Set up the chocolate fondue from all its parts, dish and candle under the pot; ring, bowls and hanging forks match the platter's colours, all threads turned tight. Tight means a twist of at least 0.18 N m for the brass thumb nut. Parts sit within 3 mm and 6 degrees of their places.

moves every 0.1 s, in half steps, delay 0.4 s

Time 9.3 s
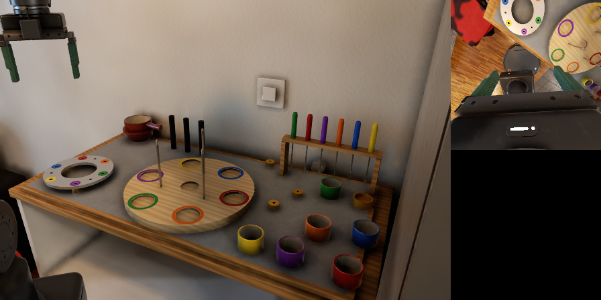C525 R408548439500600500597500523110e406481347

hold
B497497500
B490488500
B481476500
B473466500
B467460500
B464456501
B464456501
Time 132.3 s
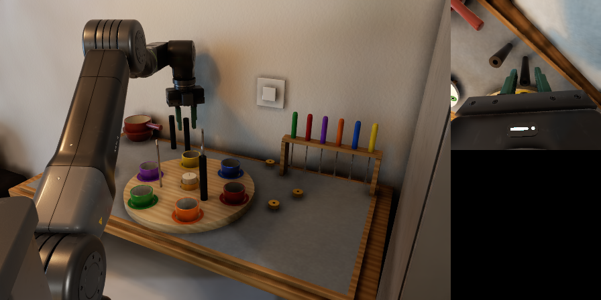C525 R473607515500600500595500531034e451529427

hold
hold
hold
hold
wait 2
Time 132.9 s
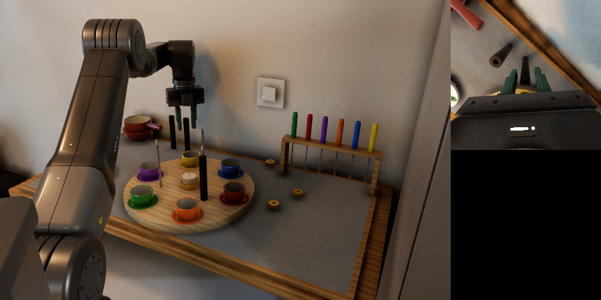C525 R473607515500600500595500531026e451529427

R499480498
R499460496
R500434496
R503418490
R510424464
R518438437
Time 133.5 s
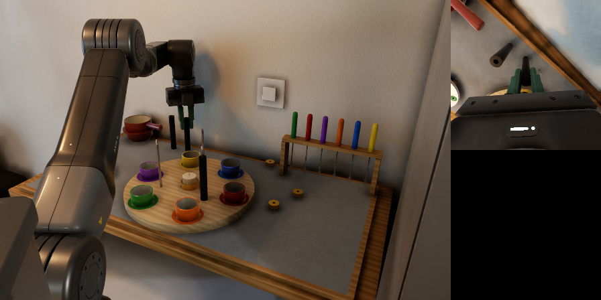C525 R473604515500600500595500531017e451528426

R526444419
R527444410
R526444408
R528444407
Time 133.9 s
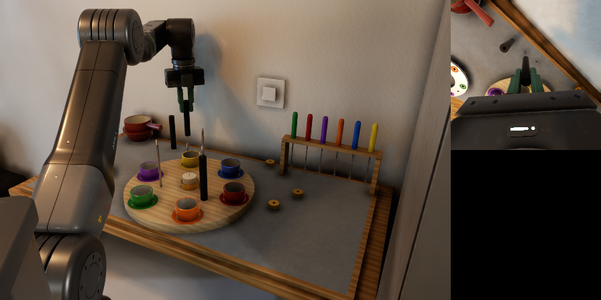C525 R474590512500600500595500531017e451522422

R528444407
R529444409
R525450417
R521460427
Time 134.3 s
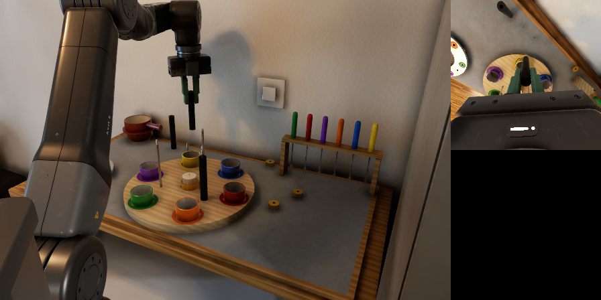C525 R481577491500600501595500531017e454502400

R513482452
R508502476
R503508490
hold
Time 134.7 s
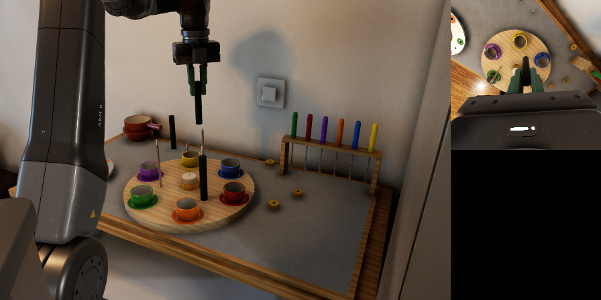C525 R487566474500600501595500531017e455494388

hold
hold
R497506497
R499514496
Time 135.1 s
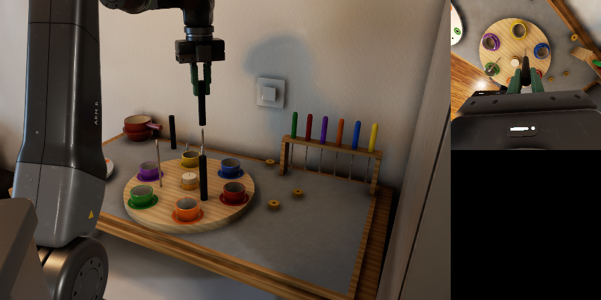C525 R489565467500600500595500531017e455491382

R499516496
R499514498
R499514498
R499514496
R499514496
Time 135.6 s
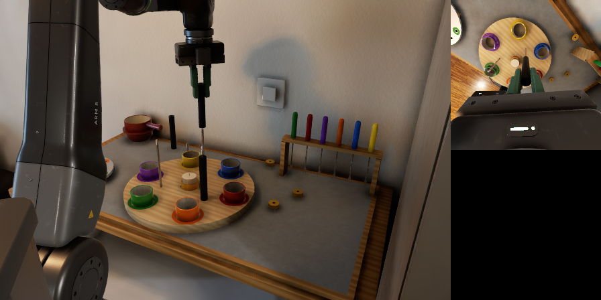C525 R489568467500600500595500531017e455491382

R497512499
hold
hold
R498506501
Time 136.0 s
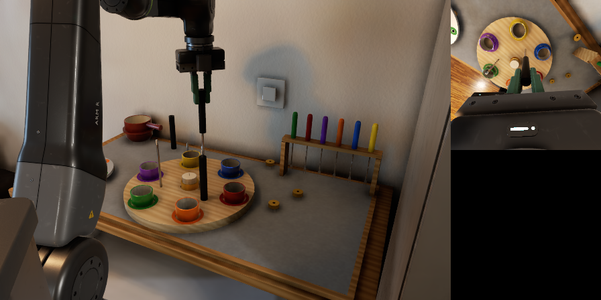C525 R489571467500600500595500531017e455492383

R498502501
hold
R497500497
hold
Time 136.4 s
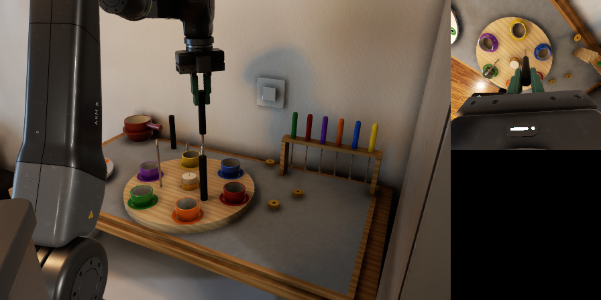C525 R489571467500600500595500531017e455492383

R500496494
hold
R503498497
R502498499
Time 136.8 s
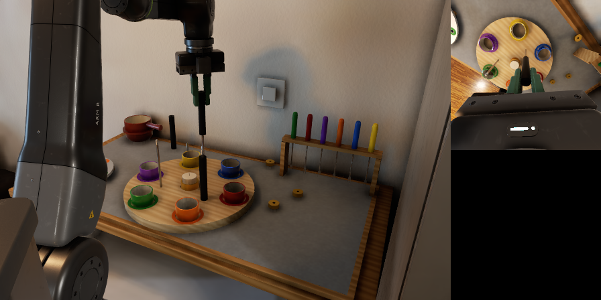C525 R489572467500600500595500531017e455492383

R500498500
R498498501
hold
R497502499
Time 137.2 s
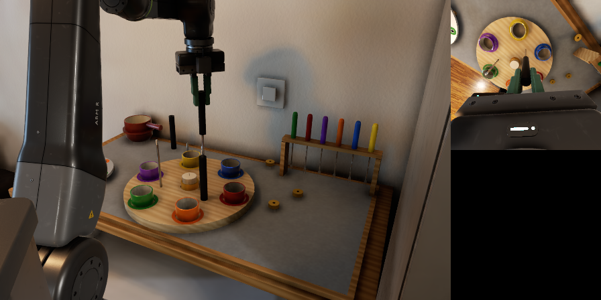C525 R489571467500600500595500531017e455492383

R499506496
hold
R499500496
hold
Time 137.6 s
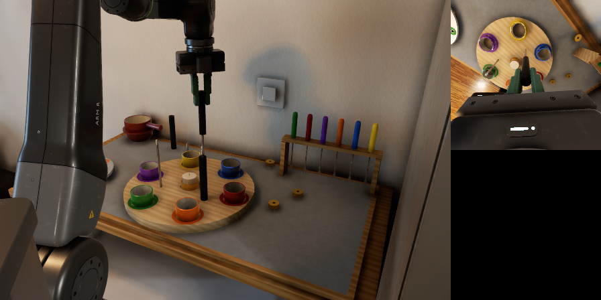C525 R489572467500600500595500531017e455492384

hold
R499512496
R499528496
R499550498
R499568498
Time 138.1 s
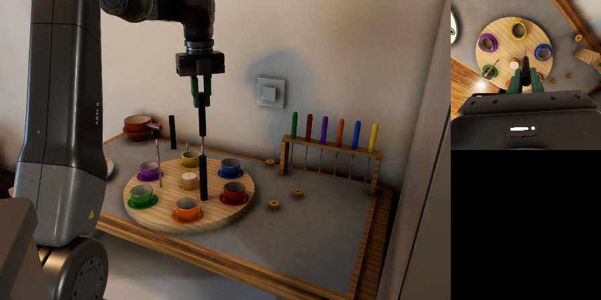C525 R489573467500600500595500531017e455492383

R499580498
R499580498
R499568498
R499552498
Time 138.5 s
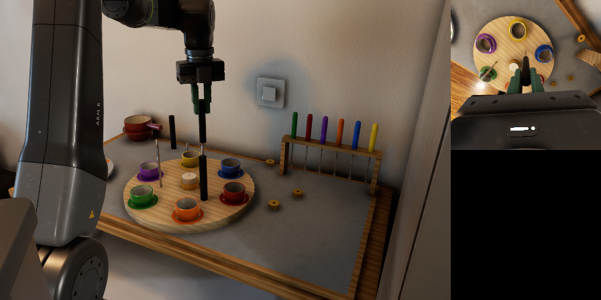C525 R489581467500600500595500531017e456493386

R499534496
R499518496
R499506498
hold
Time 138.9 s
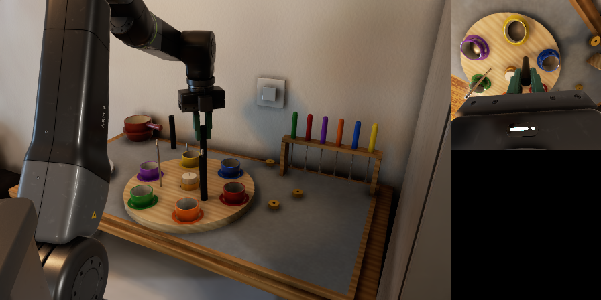C525 R489596467500600500595500531017e456496391

hold
R499504498500500500510
hold
hold
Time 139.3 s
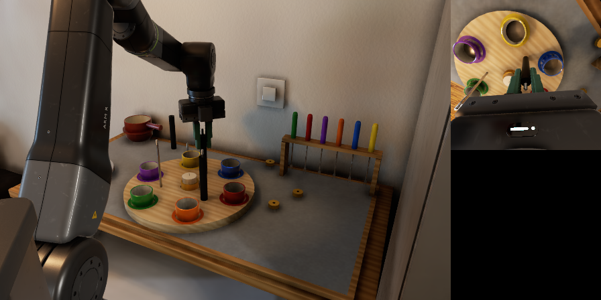C525 R489601467500600500595500531017e457497393

hold
hold
hold
hold
hold
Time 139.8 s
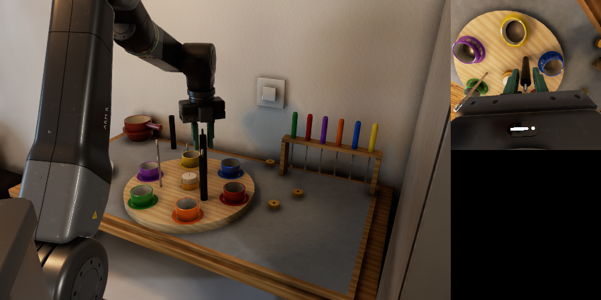C525 R489602467500600500595500531027e457497393

hold
R499482496500500500507
R497462497
R494440502
R491430514503502501500
R479446538504506500500
R465468565505510502500
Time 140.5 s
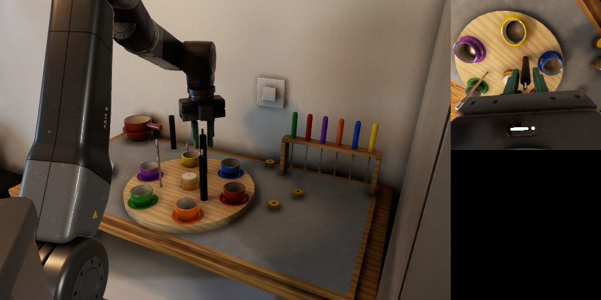C525 R489600467500600500595500531027e457497393

R454490585507512502500
R450506591509512501500
R450512591510512503500
R451516590510512503500
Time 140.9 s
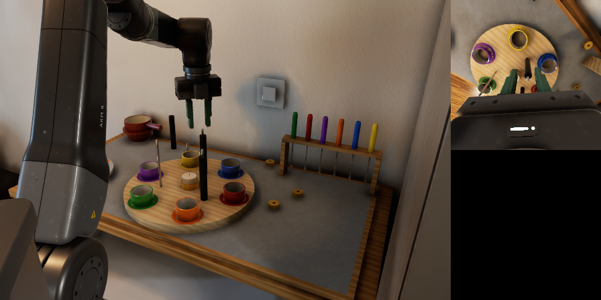C525 R484587476499600503596500526034e455497393

R451516590509512501500
R451516590509512501500
R453514589511512500500
R457512583511512500500
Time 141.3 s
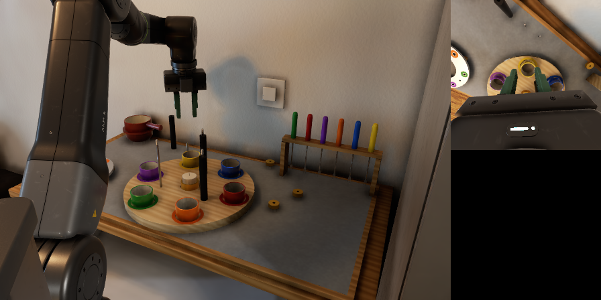C525 R473589497498600509599500517034e451505405

R468508560507510502500
R478504537505506502500
R489500517
hold
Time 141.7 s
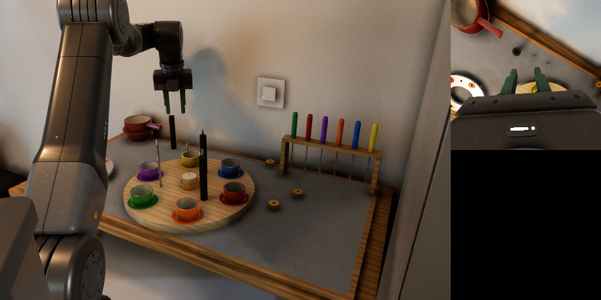C525 R463593517499599515600499508034e446517418

hold
hold
hold
R501510497
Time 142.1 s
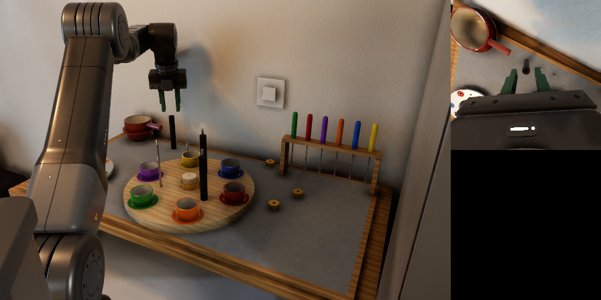C525 R460594522499599517600500505034e445521422

R501524497
R499540498
R499548496
R499544496
R499530498
R499512498
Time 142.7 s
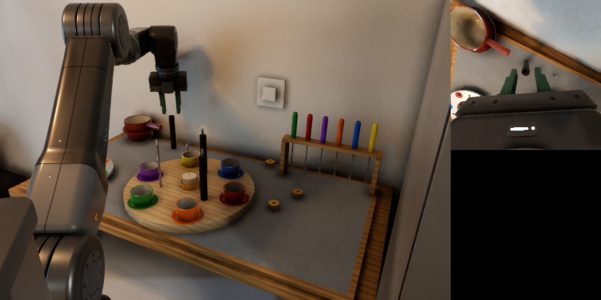C525 R460598522499598517600500505034e445522422

hold
hold
hold
R499498498500500500475
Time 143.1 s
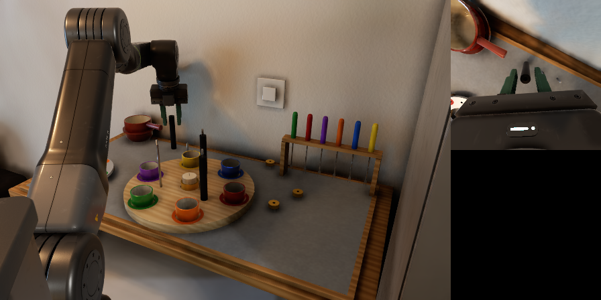C525 R460607522499599517600500505034e445524424

hold
hold
hold
hold
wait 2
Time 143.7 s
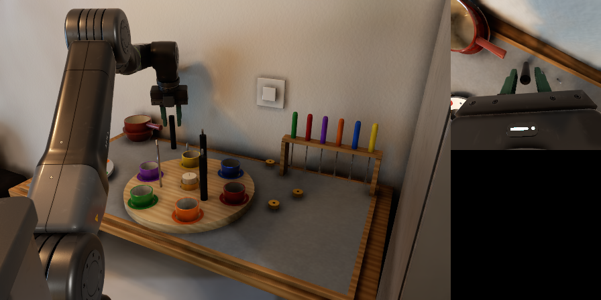C525 R460606522499599517600500505019e445524424

hold
R499482498
R499462496
R499438496
R499424492
R498432468
R501448442
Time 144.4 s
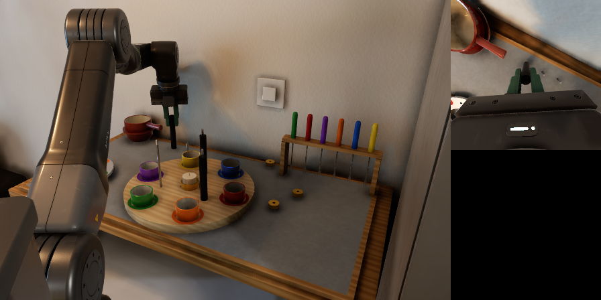C525 R460604522499599517600500505017e445523423

R501456420
R502458407
R502458400
R501460399
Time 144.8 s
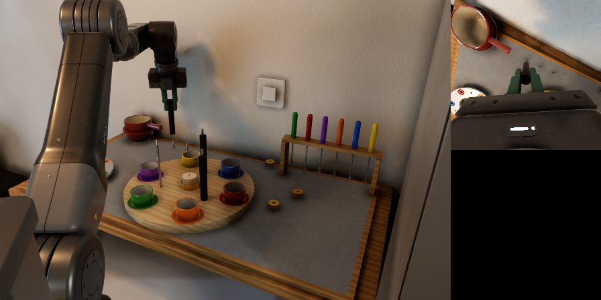C525 R460590518499598517600500505017e445514415

R500460401
R500460401
R502460400
R502458400
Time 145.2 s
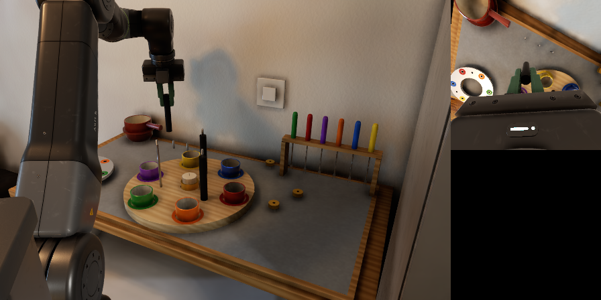C525 R461582500499598518600500505017e445502401

R501458403
R501460403
R502464411
R502470422
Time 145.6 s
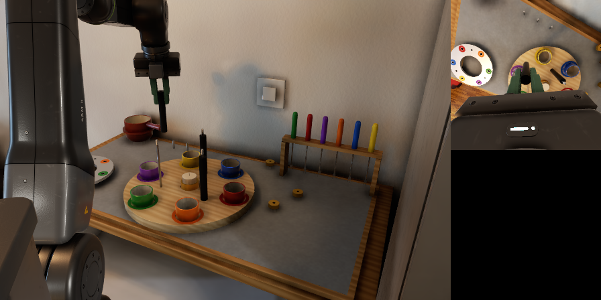C525 R461573478499598518600500505017e446490380

R500490451
R499508475
R499512492
hold
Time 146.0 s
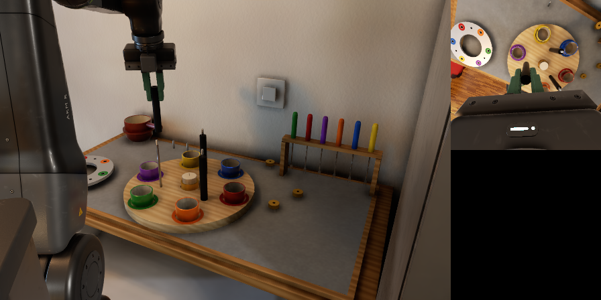C525 R462564455499598518600500505017e446482355

hold
hold
R502506499
R502514499
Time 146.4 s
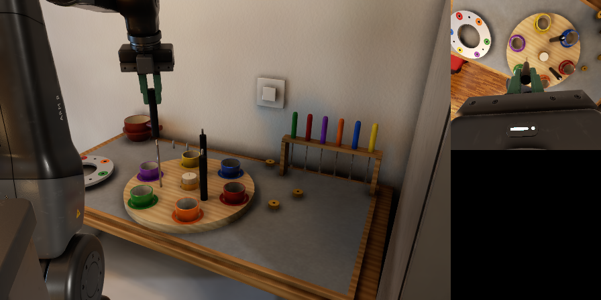C525 R462565450499598517600500505017e446482352

R499518498
R499516498
R500514500
R499516498
R499516498
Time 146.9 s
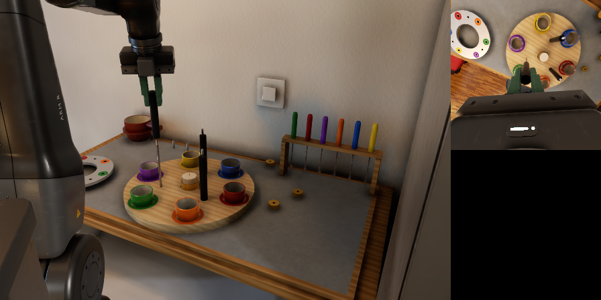C525 R462566450499599517600500505017e446482353

R500512500
hold
R499500498
hold
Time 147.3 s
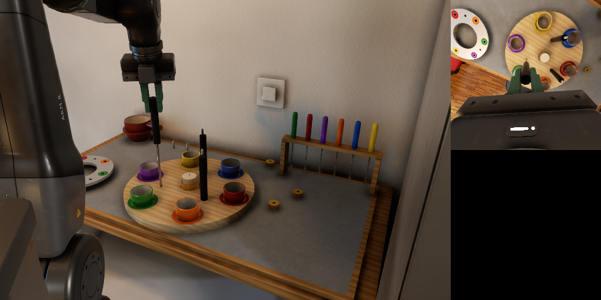C525 R462571450499599517600500505017e446482354

hold
R499512498
R499528498
R499550498
R499570498
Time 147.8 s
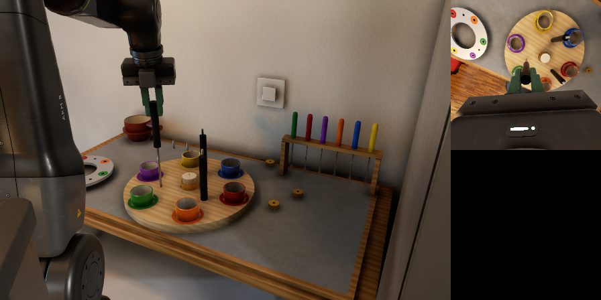C525 R462572450499599517600500505017e446482355

R500582500
R500580500
R499568498
R499554498
